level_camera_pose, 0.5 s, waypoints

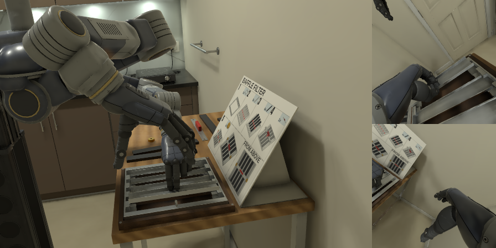R -73 233 490, 0 100 0, 99 0 17, 96, tips 15 -12 123, 21 106 124, 4 106 125, -13 107 122, -28 104 102. L -66 445 751, 2 99 -12, -16 12 98, 0, tips 15 -41 124, 23 -53 124, 7 -52 124, -10 -42 56, -22 -42 51. Base. Camera 1370, -2 34 94, 100 7 0
R482558372500600500599500517096t500500500i500500500m500500500r500500500l500500500 L484611438502599488484512598000t500500500i500500500m500500500r500500500l500500500 B500500500

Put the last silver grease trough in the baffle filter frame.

L484615438502600491486509599000t502485494i498506498m499508496
